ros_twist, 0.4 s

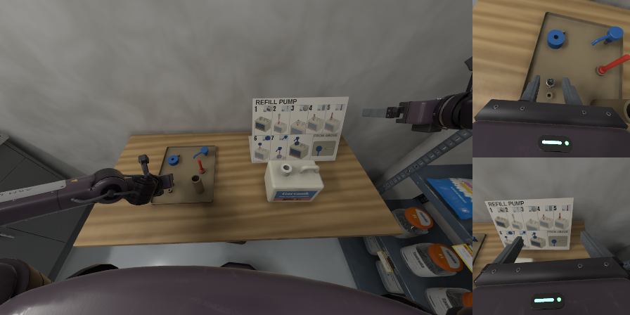R 546 -379 1241, 80 17 -57, 21 -98 0, 110. L 450 327 941, 62 17 -76, 27 -96 0, 42. Base. Camera 130 6 1512, 62 5 -78, 9 -100 0

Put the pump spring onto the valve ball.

right_twist: {linear: {x: -0.001, y: 0.000, z: 0.000}, angular: {x: 0.00, y: 0.00, z: 0.00}}
right_gripper: {position: 0.110}
left_twist: {linear: {x: 0.019, y: 0.005, z: -0.054}, angular: {x: 0.00, y: 0.00, z: 0.00}}
left_gripper: {position: 0.035}
cmd_vel: {linear: {x: 0.000, y: 0.000}, angular: {z: 0.000}}
